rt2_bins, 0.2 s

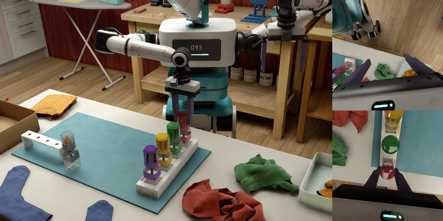R 390 -42 159, 0 0 -100, -41 -91 0, 49. L 286 333 331, 0 0 -100, 0 100 0, 128. Base. Camera 1699 81 916, -87 -13 -48, -12 99 -5

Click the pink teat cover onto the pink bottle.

0 128 128 126 128 128 128 174 128 128 128 128 128 128 0 128 128 128
